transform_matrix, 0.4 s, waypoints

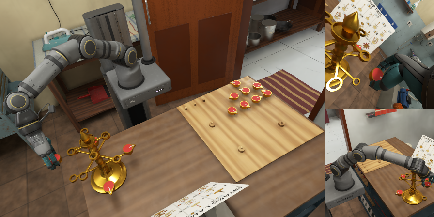R 468 -404 234, 0 0 -100, 100 3 0, 36, tips 13 15 104, 18 63 105, 3 63 105. Base. Camera 1013 -186 830, -66 24 -71, 44 89 -12
matrix: -0.033 0.999 -0.002 0.468 0.999 0.033 0.002 -0.404 0.002 -0.002 -1.000 0.234; gripper: 0.036; thumb: 0.013 0.015 0.104; index: 0.018 0.063 0.105; middle: 0.003 0.063 0.105
base: 0.000 0.000 0.000

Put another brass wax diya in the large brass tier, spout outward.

matrix: 0.029 1.000 -0.007 0.471 1.000 -0.029 -0.002 -0.398 -0.003 -0.007 -1.000 0.137; gripper: 0.021; thumb: 0.014 0.030 0.102; index: 0.018 0.055 0.104; middle: 0.004 0.057 0.104
